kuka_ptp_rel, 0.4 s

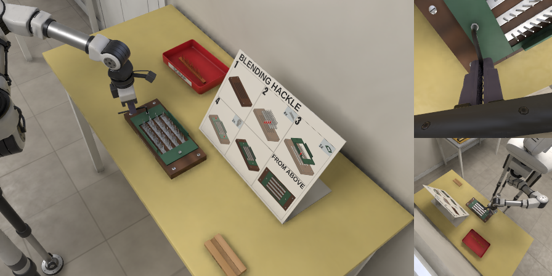R joints -74 109 90 130 77 75 -36, 615 42 68, 6 -2 -100, -33 -94 0, 4. Torso joints 557. Base. Camera 298 -818 1008, 37 51 -78, 81 -58 0

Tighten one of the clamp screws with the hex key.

PTP_REL {A1 1.57, A2 -1.49, A3 0.04, A4 -4.42, A5 -1.36, A6 4.70, A7 21.97}
GRIP(0.0)
